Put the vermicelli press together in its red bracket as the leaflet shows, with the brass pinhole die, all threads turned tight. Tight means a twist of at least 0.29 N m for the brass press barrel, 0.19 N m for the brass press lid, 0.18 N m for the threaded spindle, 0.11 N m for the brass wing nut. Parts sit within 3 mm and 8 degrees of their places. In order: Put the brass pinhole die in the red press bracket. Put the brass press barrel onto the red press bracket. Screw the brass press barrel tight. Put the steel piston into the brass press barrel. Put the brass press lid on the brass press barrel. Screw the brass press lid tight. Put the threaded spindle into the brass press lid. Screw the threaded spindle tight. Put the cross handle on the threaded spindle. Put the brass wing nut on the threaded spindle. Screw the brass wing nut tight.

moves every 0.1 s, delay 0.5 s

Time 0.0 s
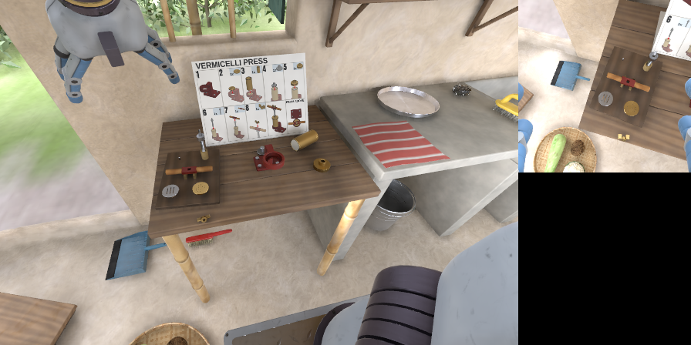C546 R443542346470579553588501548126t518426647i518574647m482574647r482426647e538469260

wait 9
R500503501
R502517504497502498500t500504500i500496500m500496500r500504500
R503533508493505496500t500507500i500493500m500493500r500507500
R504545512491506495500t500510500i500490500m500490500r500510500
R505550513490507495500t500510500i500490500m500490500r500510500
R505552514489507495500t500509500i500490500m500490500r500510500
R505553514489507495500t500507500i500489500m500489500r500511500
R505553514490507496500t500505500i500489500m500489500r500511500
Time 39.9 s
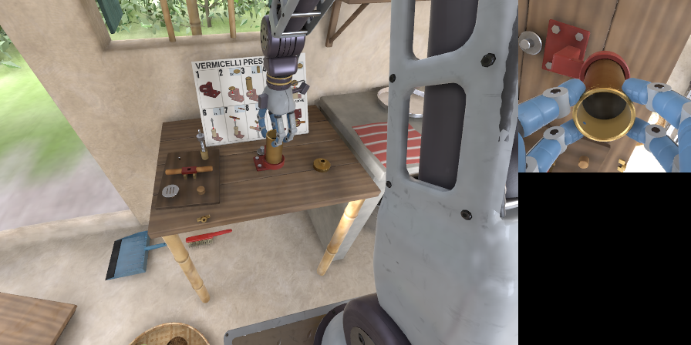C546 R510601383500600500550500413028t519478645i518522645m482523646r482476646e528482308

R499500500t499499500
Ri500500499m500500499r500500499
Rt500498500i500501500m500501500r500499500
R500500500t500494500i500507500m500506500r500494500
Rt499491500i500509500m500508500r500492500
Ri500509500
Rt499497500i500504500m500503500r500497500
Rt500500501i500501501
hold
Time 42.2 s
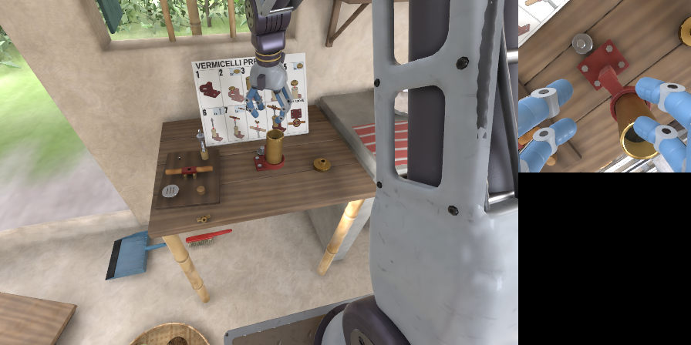C546 R506593401505599513594500465050t518467647i518533647m482533646r482467646e525484311

R497546513
R498537509
R499522506
R500509502
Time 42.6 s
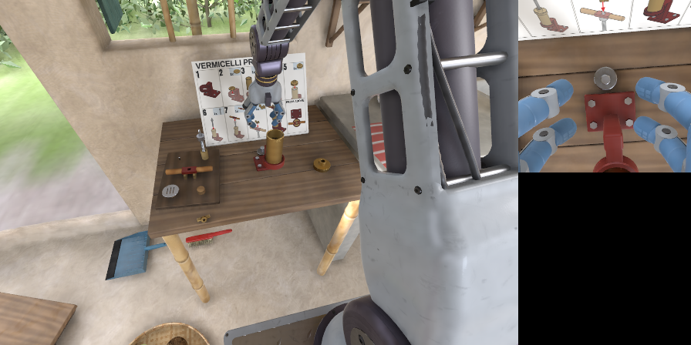C546 R502609414496597524598499519050t518467647i518533647m482533646r482467646e524491322

hold
hold
R501509500t500502500i500499500
R501519500t500505500i500495500m500496501r500504501
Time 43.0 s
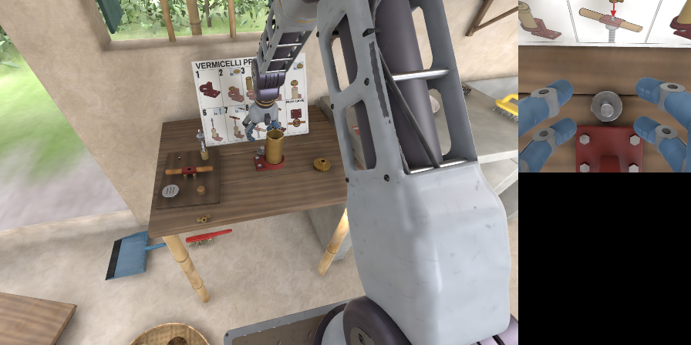C546 R501627419494597525597500524050t518467647i518533647m482533646r482467646e521502334

R501524500t500506500m500493501r500507501
R501520500t500506500i500495500m500490501r500510501
R500513500t500506500i500494500m500495500r500505500
Ri500494500m500495500r500505500
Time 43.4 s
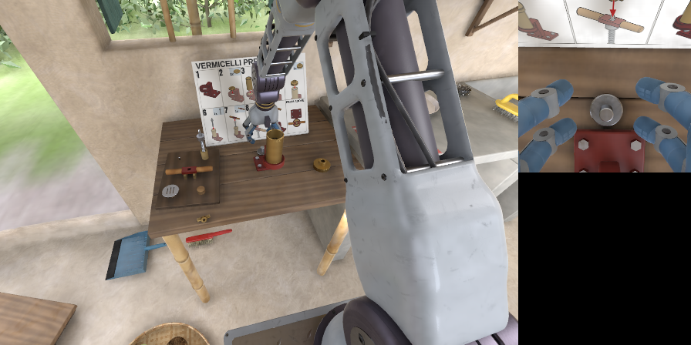C546 R501628420494597525597500524050t518467647i518533647m482533646r482467646e521503335

Rt500503499i500496499m500495499r500504499
Rt500501500i500498500m500498500r500502500
Ri500499500m500491500r500509500
Rm500485495r500515495
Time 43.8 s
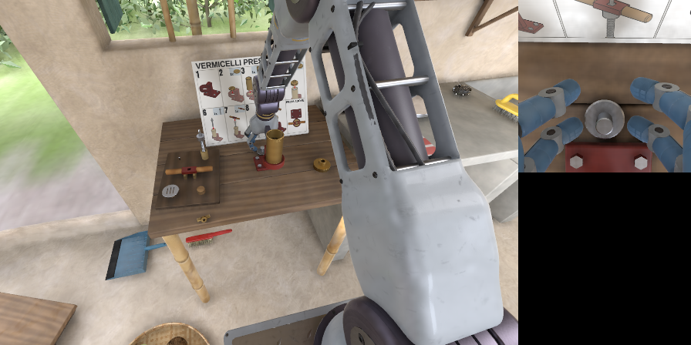C546 R502638419494597525597500523038t518474647i518528647m482526647r482474647e521508339

Rm500485495r500515495
Rm500485494r500515494
Rm500485494r500515494
hold
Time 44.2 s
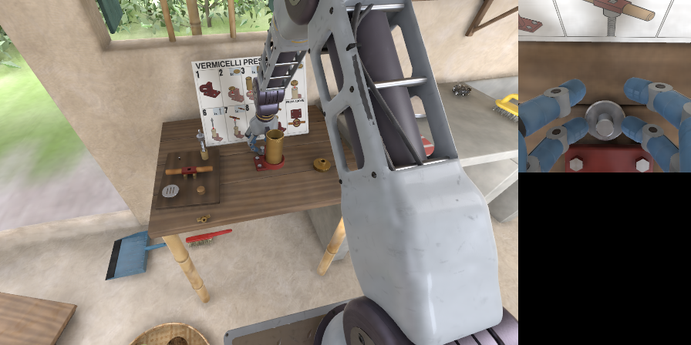C546 R501638419494597525597500523030t518478647i518524646m482522647r482477647e520508340

hold
hold
hold
hold
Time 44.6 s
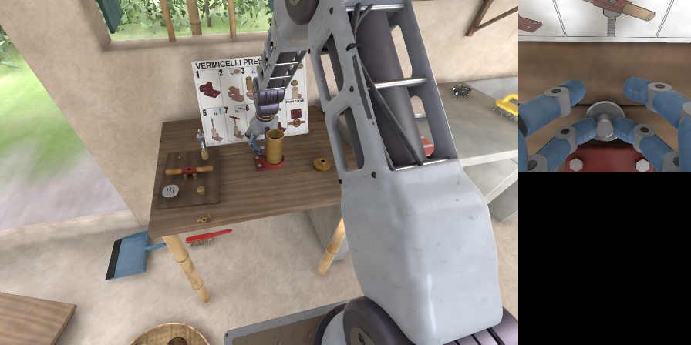C546 R501638419494597525597500523030t518477647i518523647m482513645r482486645e520508340

R501490497
R502479494
R502471493
R502470492
R502467491
R503465490
R503462488
R504459486
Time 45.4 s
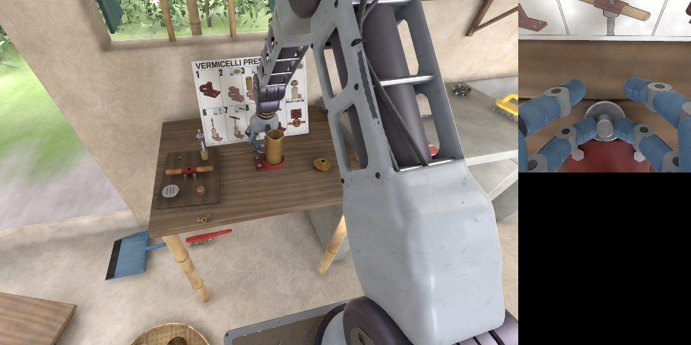C546 R502634418494596526597500523030t518477647i518523647m482513645r482486645e521505337

R504455483
R505452480
R506451477
R507455473
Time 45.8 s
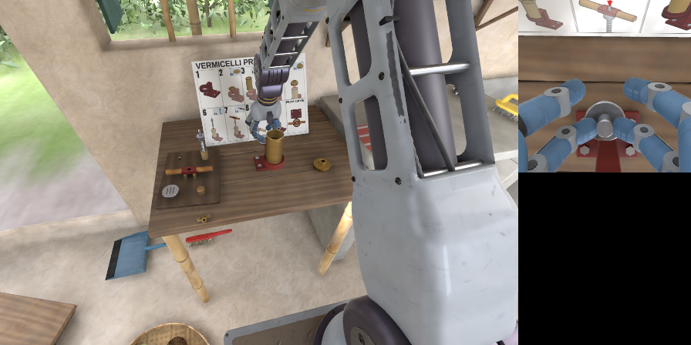C546 R503620414494597525597500523030t518477647i518523647m482513645r482486645e523496328

R509469465
R511486459
R509504466
R506516478
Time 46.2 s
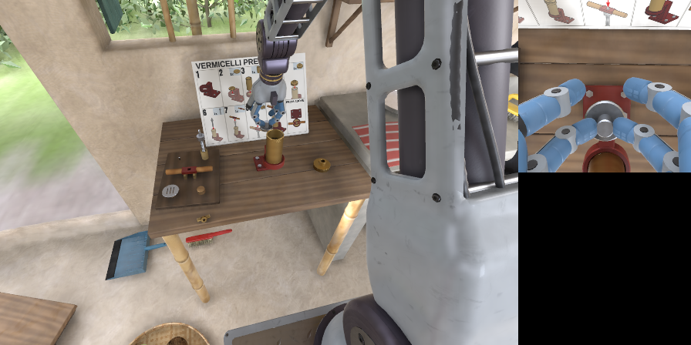C546 R504600407494596526597500523030t518477647i518523647m482513645r482486645e526486315

R503514490
R501504497
hold
hold
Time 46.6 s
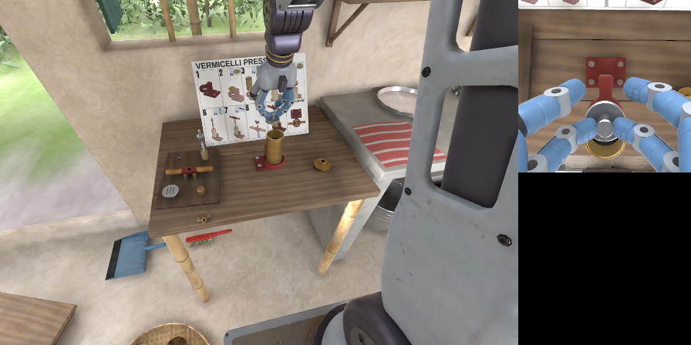C546 R508586393494596526597500523030t518477647i518523647m482513645r482486645e531476297

R499501499501501500500
R499502499505501501500
R499503499506500501500
R499504499
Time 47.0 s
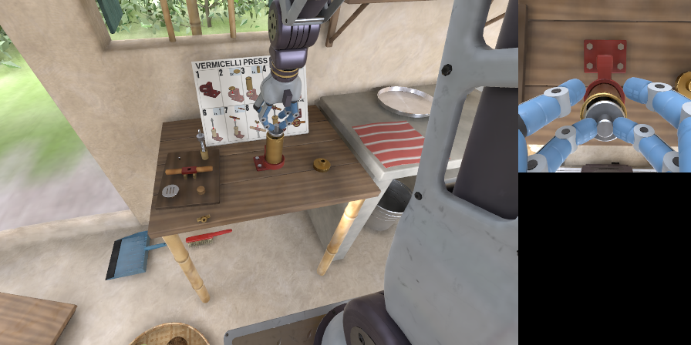C546 R510591386494597525597500523030t518477647i518523647m482513645r482486645e531476295

R499506500
R500506500
R500499500
hold
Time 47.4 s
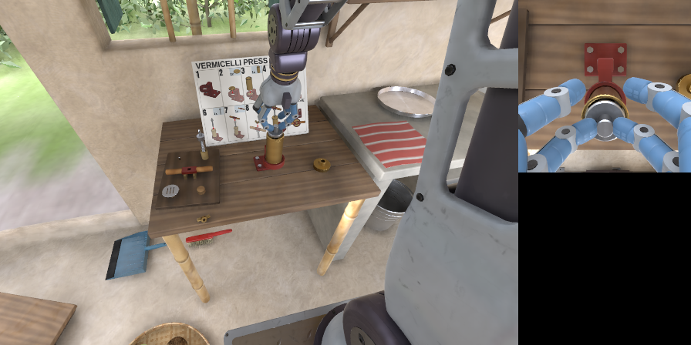C546 R509592386493595530597500523030t518477647i518523647m482513645r482486645e531475294

hold
hold
hold
hold
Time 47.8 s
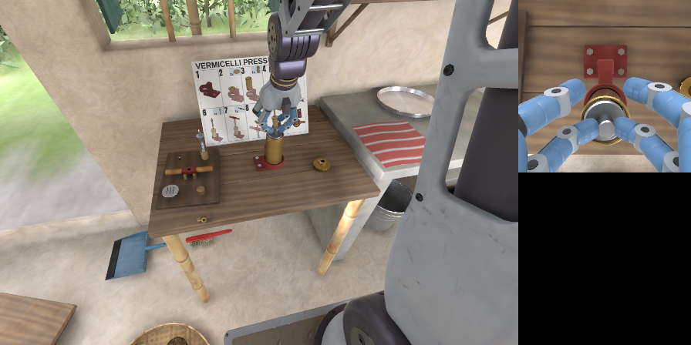C546 R509593386493595531597499523030t518477647i518523647m482514645r482488644e531475294

hold
R501501500
R502502500
R501504500
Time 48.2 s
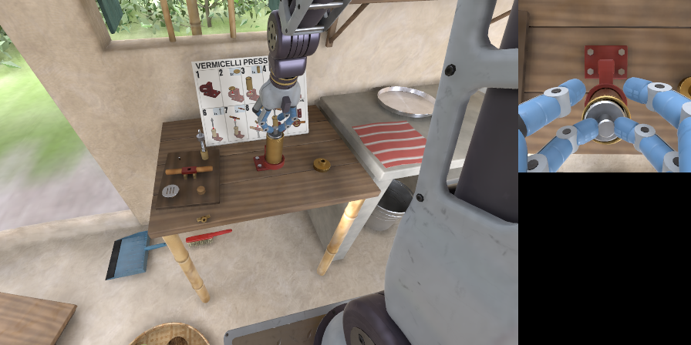C546 R509593386493595531597499523030t518477647i518523647m482514645r482488644e531475294

R500505500
R500505500
R500504499
R500503500
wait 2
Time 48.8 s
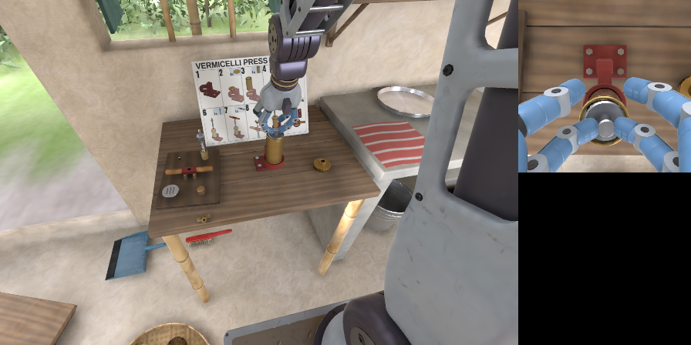C546 R510594386493595531597499523030t518477647i518523647m482514645r482488644e531475294

hold
R500500500501500500500m500491497r500508497
Rm500499500r500501500
R500499499t500499500i500501500m500501500r500499500
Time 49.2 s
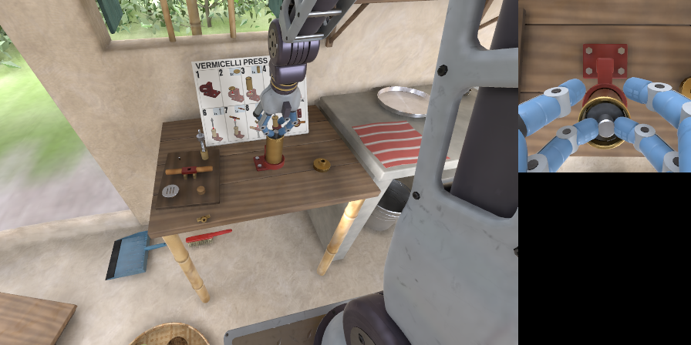C546 R510596386493595531597499523030t518477647i518523647m482514645r482488644e531476295

hold
R501498500t500501500i500499500
Rt500501500m500501500r500500499
R500500500i500498500m500504501r500496501
Rm500505501r500494502
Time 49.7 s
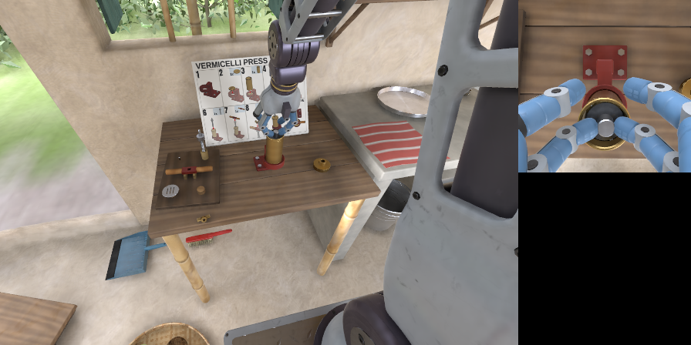C546 R509596386493595532597499523030t518477647i518523647m482515646r482486645e531476295

Rt500501500m500505501r500494502
R503495500500497499500t500498500i500502500m500508501r500494501
R509485502500493497500t500495500i500505500m500513501r500490501
R521479505502484493500t500491500i500509500m500514500r500489500
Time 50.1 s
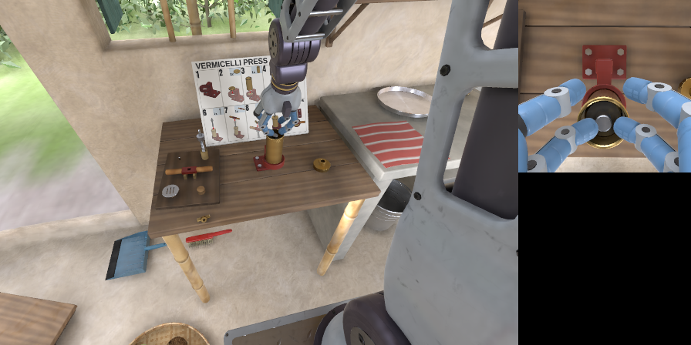C546 R510595386493595532597499523029t518478647i518523647m482516646r482486644e531476295

R538484509503471487500t500490500i500511500m500512500r500488500
R547496510501461483500t500489500i500512500m500510500r500488500
R544511511498456482500t500490500i500511500m500509500r500489500
R538523510495454483500i500507500
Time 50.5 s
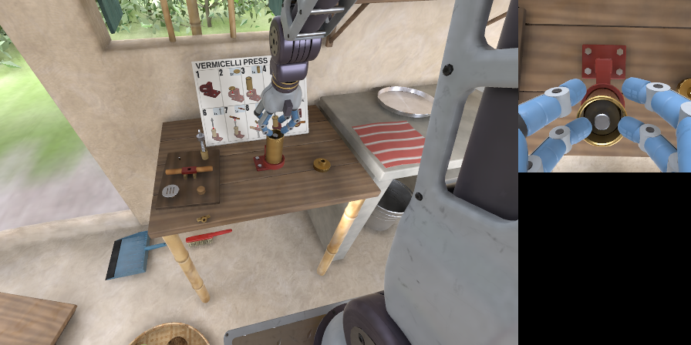C546 R511594386493595531597498526029t518477647i518523647m482521646r482479646e531475294

R533534509493454484500
R529540508492453486500
R526545507491452488500
R525547507491451491500
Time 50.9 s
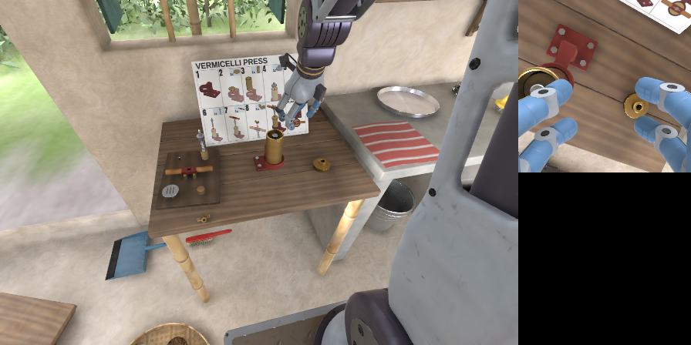C546 R527589390497595531572481566054t518465647i518535647m482535647r482466647e536474292

R525550508491450493500
R524549507491451495500
R520542506493458497500
R514530504495469498500
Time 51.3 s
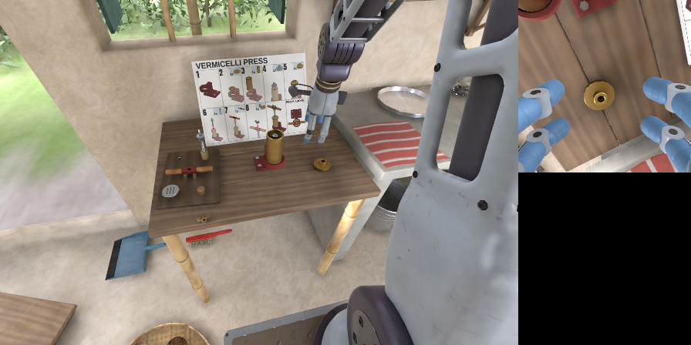C546 R541605393500598518507482598063t518460647i518540647m482540647r482460646e540480307

R507515502498484499500
hold
hold
hold
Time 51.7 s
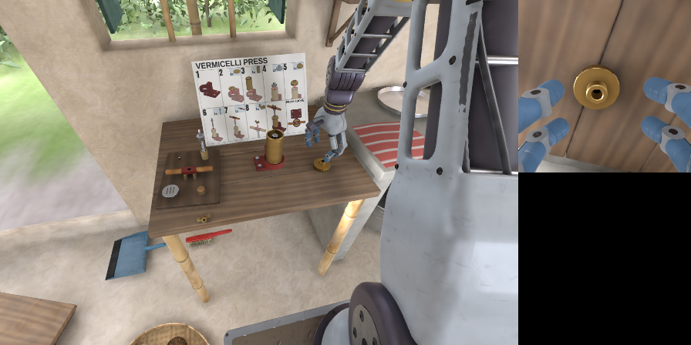C546 R552626395499600504438497579063t518460647i518540647m482540647r482460646e545492326

R500509499t500503500i500498500m500498500r500502500
R499518499499501499500i500495500m500495500r500505500
R499522499t500510498i500486498m500486498r500514498
R499519499t500501500i500499500m500499500r500501500
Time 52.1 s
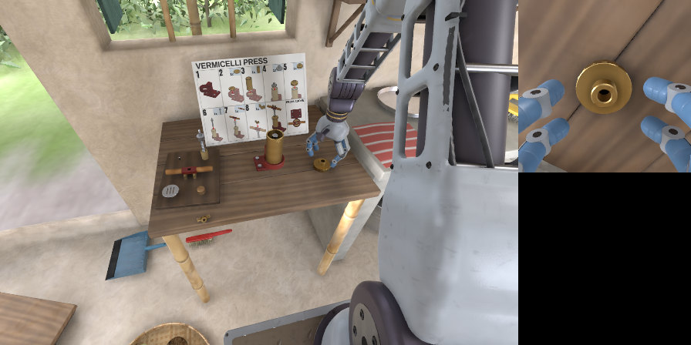C546 R554632396500600501423499564063t518460647i518540647m482540647r482460646e548498332

R500512500t500499500
R500504500m500506501r500494501
hold
hold
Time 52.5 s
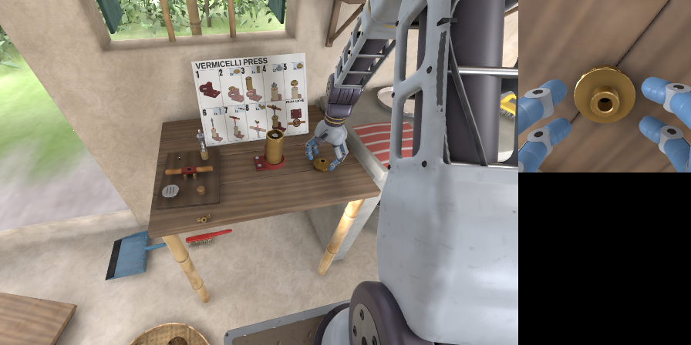C546 R554637396500600500424500565058t518463647i518537647m482537647r482463646e547500334

R500501500t500502500i500498500m500498500r500502500
Rt500505500i500495500m500495500r500505500
R501501500500499501500
R501501500t500505500i500495500m500495500r500505500
Rt500505500i500495500m500495500r500505500
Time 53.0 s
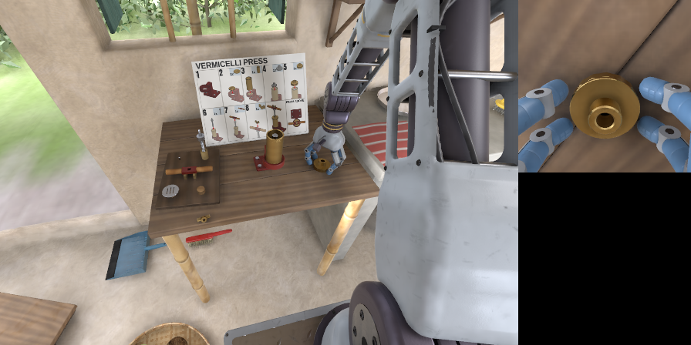C546 R554641395500600500424500565057t518463647i518537647m482537647r482463647e548503337

Rt500502500i500499500m500499500r500501500
R500501500t500511497i500484496m500484496r500515496
R499499500t500521493i500469489m500469489r500529490
R498487499500497500500t500525491i500463485m500463485r500535486
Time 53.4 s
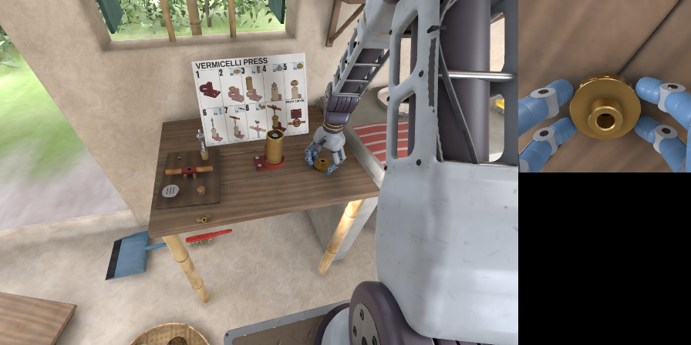C546 R554641395500600500423500564049t518468647i518533647m482533647r482467647e548503337

R495471498500491500500t500523492i500468488m500468488r500531488
R488456496500476499500t499520493i500472490m500472490r500529490
R480447494500462499500t499518494i500474491m500474492r500527491
R476442493500457500500t499517495i500476492m500476493r500525492
R476443492499456500500m500477493r500524492
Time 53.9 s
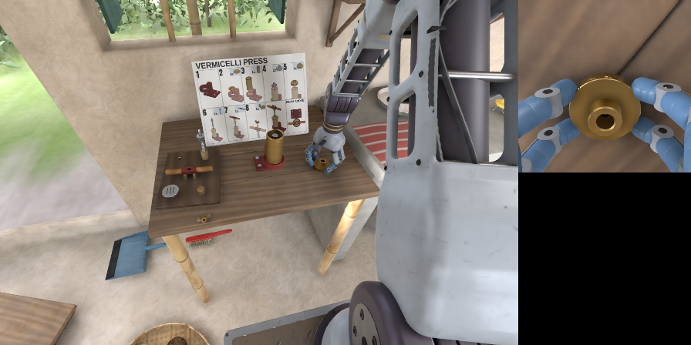C546 R554641395500600500423500564041t519471646i518529646m482529646r482471646e548503337

R474444492499454500500t499516495i500477493r500523493
R472446491500452500500i500478493m500478493
R467450490500450500500
R461458488500448500500
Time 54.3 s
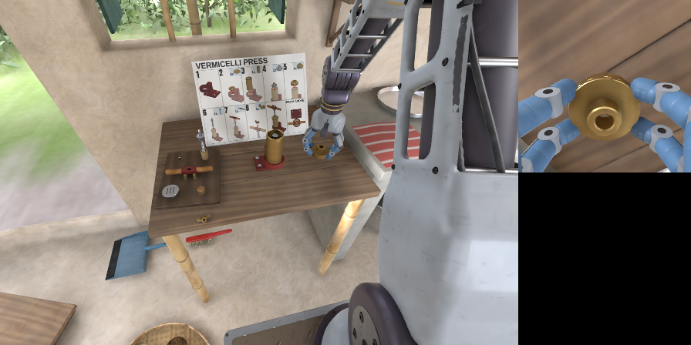C546 R548621394500600500404500527041t519471646i518529646m482529646r482471646e544494327

R452476486500448500500
R448494484500452500500
R458510488500464500500
R473516492500478500500
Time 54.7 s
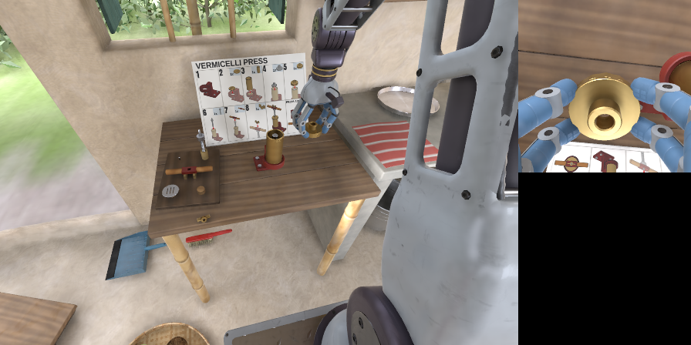C546 R536597390500600500409500458041t519471646i518529646m482529646r482471646e539483312

R487513496500489500500
hold
hold
hold
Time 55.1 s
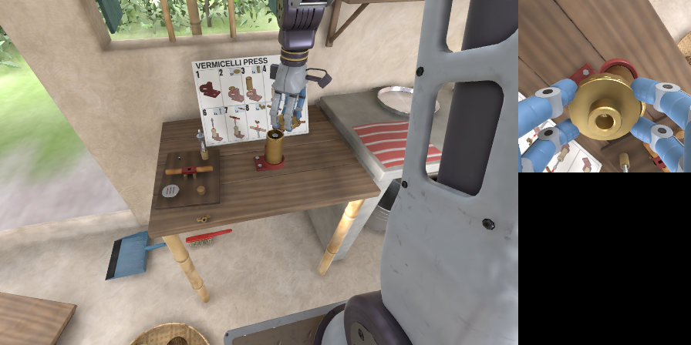C546 R515589384500600500461500408041t519471646i518529646m482529646r482471646e532479303

R500500500499501500500t499515496r501522494
R499502500498501499500
R499503501498501499500r501522493
R499504500i501479493
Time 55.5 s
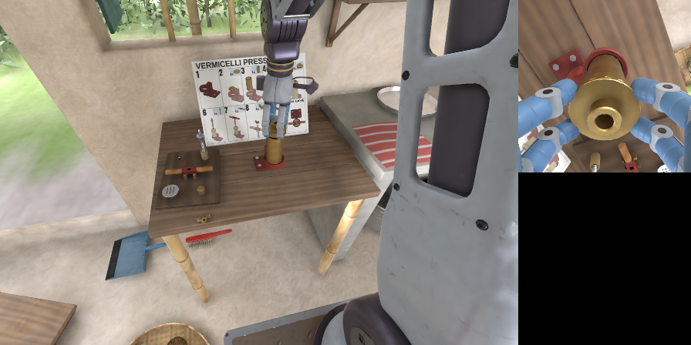C546 R510594383500600500475500403041t519471646i518529646m482529646r482471646e529480304

R500505500
R500505500
R500505500
R500505500
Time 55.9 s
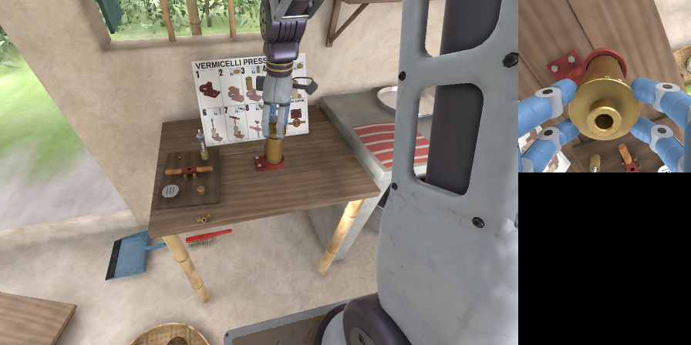C546 R510594383501600498474499403042t519471646i518529646m482529646r482471646e529480305

R500504500
R500499500
hold
hold
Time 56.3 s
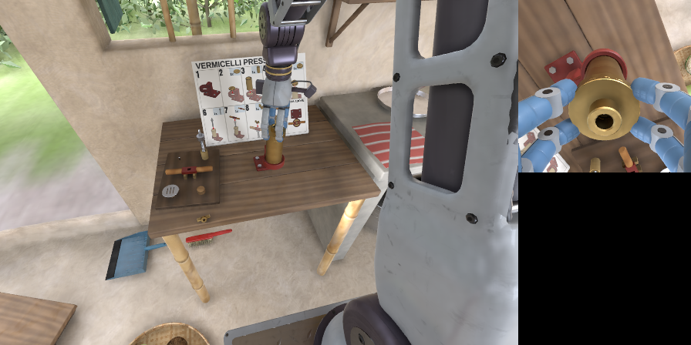C546 R510597383501600498474498403042t519471646i518529646m482529646r482471646e528481307

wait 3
R500500499501513500500
R500500499502528501500
R500500499501542501500
R500500499500551500500
R500500499500555500500t500516495i501479494m501478494r501523493
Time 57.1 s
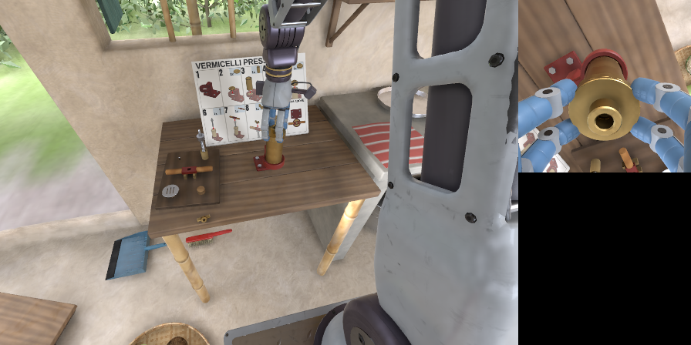C546 R510597383501600498474498403042t519471646i518529646m482529646r482471646e528481307

R500500499500556500500
R500500499500556500500
R500500499500555500500
R500500499500555501500
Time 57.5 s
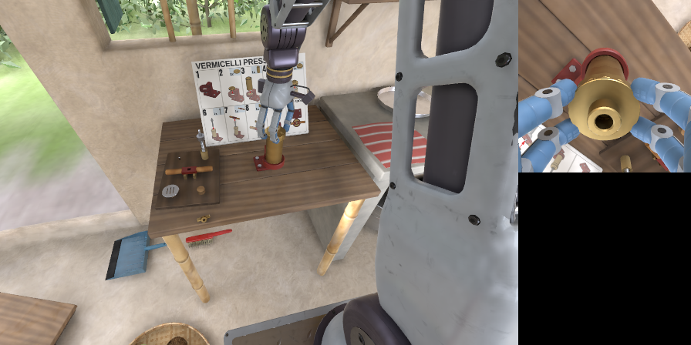C546 R510597383500600500440500420042t519471646i518528646m482529646r482471646e528481306

R500500499500556501500
R500500499500556500500
R500500499500556500500
R500500499500556501500
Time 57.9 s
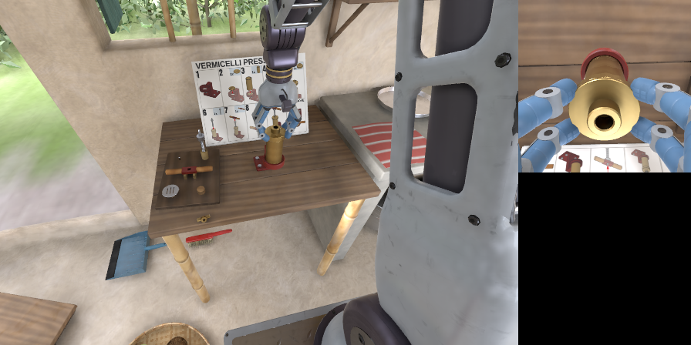C546 R510597383501600500400501491041t519471646i518529646m482529646r482471646e528481306

R500500499500556501500i501478493m501478493r501522493
R500500500499556501500
R500500500499555501500i501478493m501478493r501522493
R500500499500555500500i501478493m501478493r501522493
